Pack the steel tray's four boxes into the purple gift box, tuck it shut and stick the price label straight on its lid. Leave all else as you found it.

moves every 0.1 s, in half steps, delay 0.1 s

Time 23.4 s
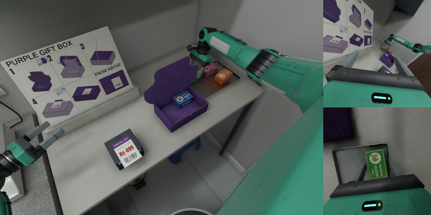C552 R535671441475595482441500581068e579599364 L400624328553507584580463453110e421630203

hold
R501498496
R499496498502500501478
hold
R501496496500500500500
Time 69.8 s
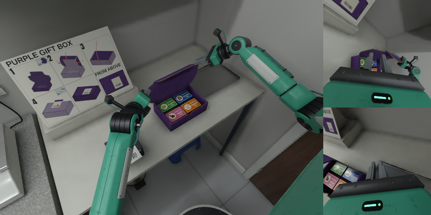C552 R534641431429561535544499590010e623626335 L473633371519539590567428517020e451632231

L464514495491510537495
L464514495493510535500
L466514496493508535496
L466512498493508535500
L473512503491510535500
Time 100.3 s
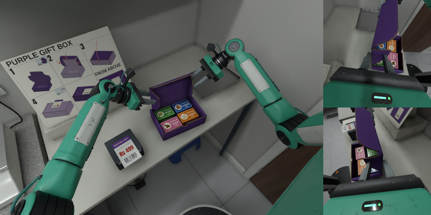C552 R524640392424561477467494594037e607635325 L480641372568561540546506411037e431603257

hold
R501502484511498506500 L507506483511498506500
R505510473524496511500 L512512470524496511500
R508514467532498514500 L513516464532496514500
R508514471534498515500 L513516466534496515500
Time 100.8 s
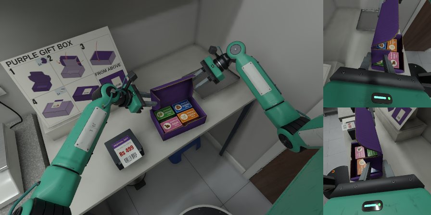C552 R525642389422560482465482592037e610638317 L482642368565560548547518414037e429608249

R507516475534498515500 L512516472534500515500
R508516477534498515500 L508518477532502516500
R508516479532494512500 L508518481529508518500
R506516481533488508500 L508518481529512520500
R505516485532484504500 L507516483524516521500
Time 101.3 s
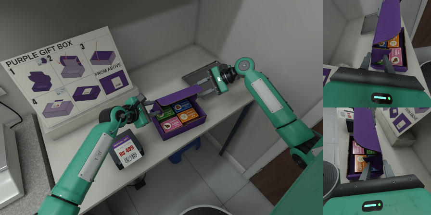C552 R527646383415553496466451581037e616641304 L484647362558553562539548422037e428613238

R505516485532482502500 L507518483522516525500
R507514487531482500500 L507516487519518526500
R504514489531482498500 L507516487517520526500
R504512491532482494500 L506514489515520527500
R506512491530482493500 L506514491513518529500
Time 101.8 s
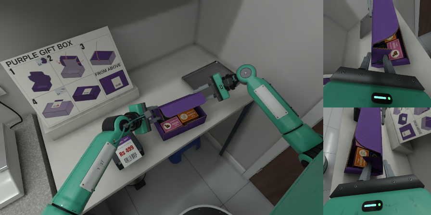C552 R528650380416554498455432557037e621640301 L485651359556554563515569429037e427613236

R506510491528482493500 L506512491511518527500
R503510493523484494500 L506510491510516522500
R501504494515492497500 L505506493506510513500
L503502496
L502500498
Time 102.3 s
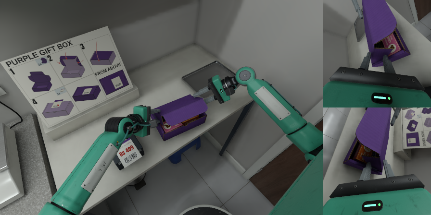C552 R529653378419559499445425537037e624639302 L486653357553558561493575434037e426612236

hold
L500498498
L492488500500498500500
L482474499500496500503
L471458482496496499500
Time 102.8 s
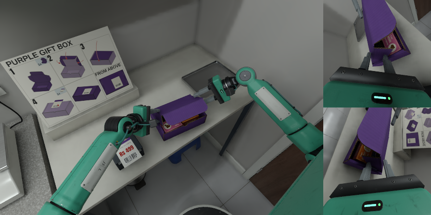C552 R529652379419558499446425537037e624639302 L484651358552558562494575434040e425611236

L468448465490494498500
L478446465483490495500
L494448477475484491500
L505452485469482490500
L512456488467482490500
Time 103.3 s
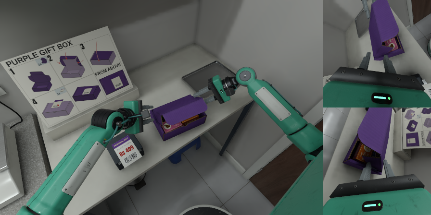C552 R529652378419558499446425537037e624639302 L480638351550566556505562422040e419604234

L522462494469482490500
L535470499469482490503
L554484506470482488500
L573498514470482488504
L588508519469482490500
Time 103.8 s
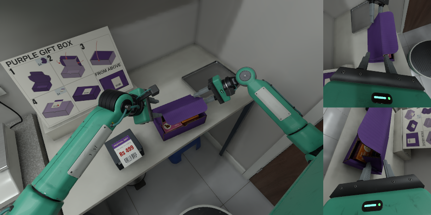C552 R529652378419558499446425537037e624639302 L491633352549575544524537410047e422602246

L594512520469482492505
L598514521469482490500
L594514522469482490508
L580512517475484491500
L561506514481488494500
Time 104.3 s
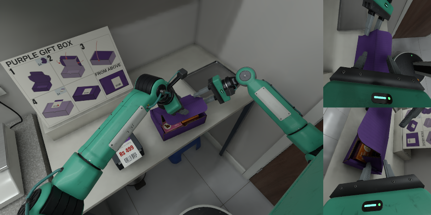C552 R529653378419558499446425537037e624639302 L515637359550581531541509409060e438604264

L532502504
L510498500498498500500
hold
hold
hold
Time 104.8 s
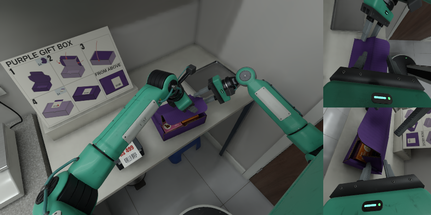C552 R529653378419558499446425537037e624639302 L519637360549582528543505410060e441604267

L496516499502500500500
R503496496 L491530502504500501500
R520484500500498500500 L494526501
R537470507500500500503
R536466523496506501500 L501502496
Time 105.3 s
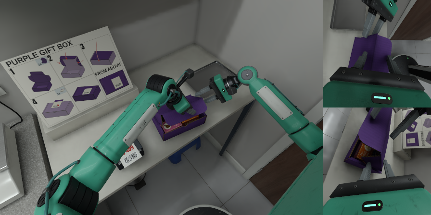C552 R533650379419559499445425537040e627638302 L518642360549582530543506410060e442605266

R521474539489512502506
R495490556484518501500 L498502498
R473504568479524502510e445506542 L498502498
R460510572479526502500 L498504498
R457510573479528502510
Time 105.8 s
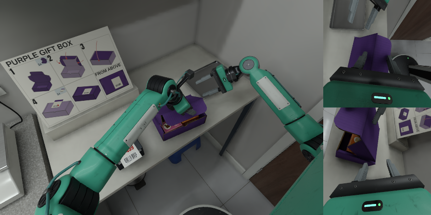C552 R531648394418557504455431556056e619638311 L518643360549582530543506410060e442606266

R452512570481526503500
R441514562483524503512 L501500496
R423516542489516502500
R408518521496508499515 L501502496
R412520503
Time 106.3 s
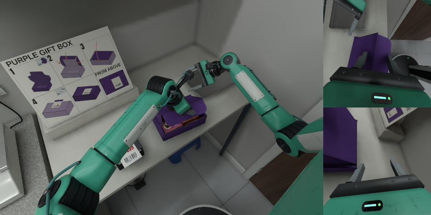C552 R514653408418556510466439571093e601638321 L518643360549582530543507410060e442606266

R427524490500502500507
R444526483500500500500 L500500498
R461524482 L500502498504500501500
R478514486 L498512502513500507500
L495524505524500511500
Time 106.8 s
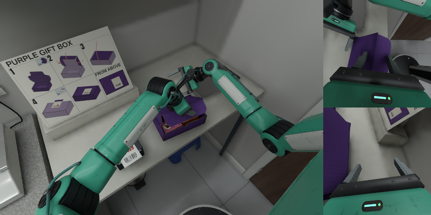C552 R501659406418557510466439572100e593638320 L518645361548582532543510410060e442607265

L491530515530500514500
L488534522528500514500
L487536524522500510500
R498500498 L491538517515500507496
L498534498511500506500
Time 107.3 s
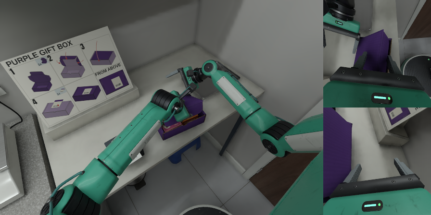C552 R501659406418557510466439571100e593638320 L516654365541577549541533415057e443611261

L505526483509500506500
L506518481506500503500
hold
hold
hold
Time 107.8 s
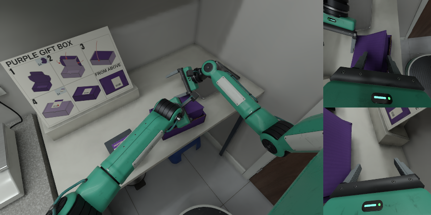C552 R501659406418557510466439571100e593639320 L517657363539576553540538416057e443614258

hold
hold
L506504489496500499503
L510508481493500497506
L510510478483500493500
L508508479476500489500
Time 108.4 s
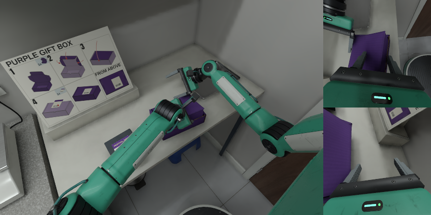C552 R500659406418557510466439571100e593639320 L518659361540577549541533415064e443614258

L507508485470500486500
L506508489468500486500
L504506489467500483500
L504504489468500484500
L504508491470500486500
